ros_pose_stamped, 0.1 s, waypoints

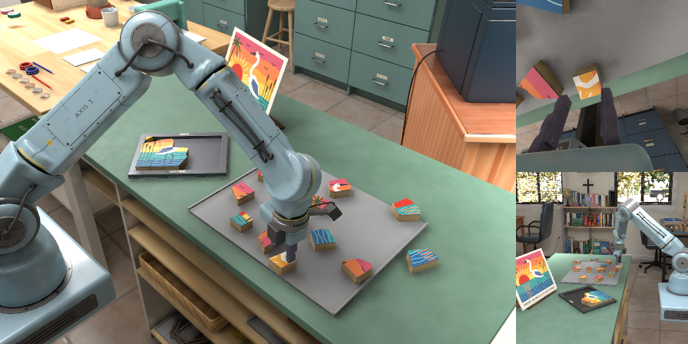R 435 -362 63, 0 0 -100, -23 -97 0, 42. Base. Camera -91 -781 754, 58 56 -59, 69 -73 -1
pose: {position: {x: 0.4350, y: -0.3619, z: 0.0626}, orientation: {x: 0.993, y: -0.116, z: 0.001, w: 0.001}}
gripper: {position: 0.0418}
base: {forward: 0.0000, left: 0.0000, turn_left: 0.000}

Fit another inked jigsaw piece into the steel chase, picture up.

pose: {position: {x: 0.4352, y: -0.3617, z: 0.0428}, orientation: {x: 0.994, y: -0.112, z: 0.004, w: 0.002}}
base: {forward: -0.0001, left: 0.0003, turn_left: 0.000}
